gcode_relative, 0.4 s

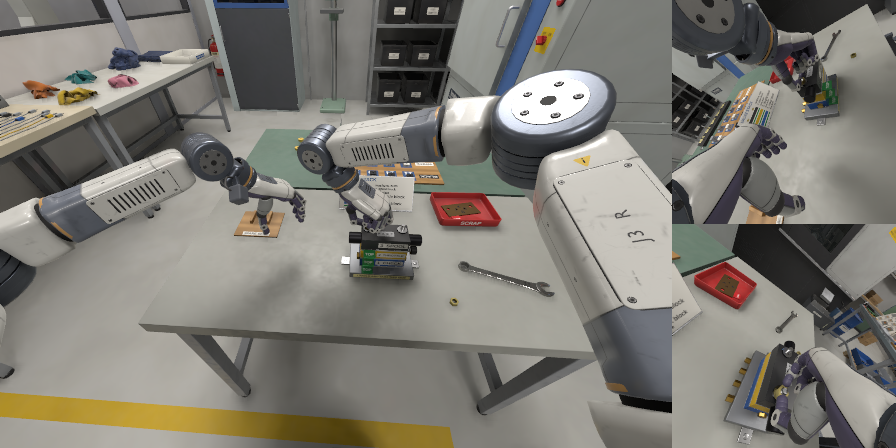R 556 -100 121, 0 0 -100, -27 -96 0, 6, tips 18 31 106, 18 60 109, 7 44 67, -10 42 60, -21 41 54. L 577 102 129, 0 0 -100, -49 87 0, 71, tips 15 -4 125, 21 -89 126, 4 -89 126, -12 -90 122, -28 -92 108. Base. Head -2 43. Camera 133 -4 533, 73 -3 -68, -4 -100 0

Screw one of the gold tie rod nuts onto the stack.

T1 G91 G1 X-0.2 Y-1.0 Z-0.3 A-0.1 B-0.1 C18.0 S15.5
T1 M100 (thumb) -0.5 -4.0 0.5
T1 M100 (index) -0.9 8.8 -1.0
T1 M100 (middle) 0.5 -0.5 5.0
T1 M100 (ring) 0.1 -0.1 2.4
T1 M100 (little) -0.3 -1.4 2.3
T2 G91 G1 X0.0 Y0.0 Z0.0 A0.0 B0.0 C0.0 S71.1
